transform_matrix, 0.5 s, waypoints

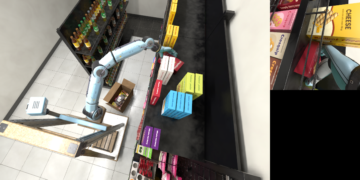R 665 -616 1620, -42 -61 -67, 82 -57 -1, 96, tips 14 -14 121, 21 108 122, 4 107 125, -12 105 122, -28 103 103. Camera 47 -499 2352, 38 10 -92, 24 -97 -1
matrix: 0.374 0.825 -0.424 0.665 0.559 -0.565 -0.607 -0.616 -0.740 -0.010 -0.673 1.620; gripper: 0.096; thumb: 0.014 -0.014 0.121; index: 0.021 0.108 0.122; middle: 0.004 0.107 0.125; ring: -0.012 0.105 0.122; little: -0.028 0.103 0.103

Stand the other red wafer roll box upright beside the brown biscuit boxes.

matrix: 0.419 0.781 -0.463 0.667 0.522 -0.624 -0.581 -0.613 -0.743 0.002 -0.670 1.619; gripper: 0.092; thumb: 0.017 -0.012 0.121; index: 0.021 0.104 0.123; middle: 0.003 0.100 0.127; little: -0.028 0.104 0.102
